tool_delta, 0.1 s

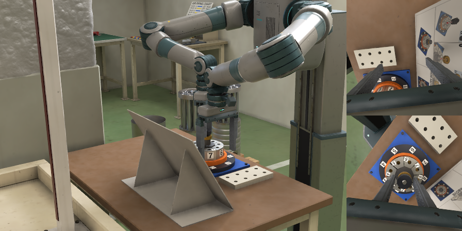R 108 588 1798, 0 100 0, -40 0 -92, 54. L 132 587 1576, -1 100 1, -82 0 -58, 128. Base. Camera 725, -1 28 96, 100 3 0

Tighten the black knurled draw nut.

R500500500500500428500 L500500500500500500500 B500500500
